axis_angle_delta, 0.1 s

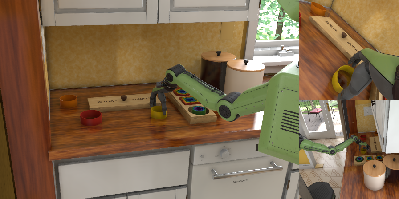R 709 -340 38, 0 0 -100, 90 -43 0, 87, tips 15 -4 124, 24 98 125, 6 97 125, -10 40 66. Base. Camera -109 891 710, 53 -75 -39, -81 -59 2

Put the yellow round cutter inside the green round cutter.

position: -0.1 -0.1 0.0; rotation: -0.15 -0.93 -0.33 0.1; thumb: 0.0 0.0 0.0; index: 0.0 0.0 0.0; middle: 0.0 0.0 0.0; ring: 0.0 0.0 0.0
base: 0.0 0.0 0.0
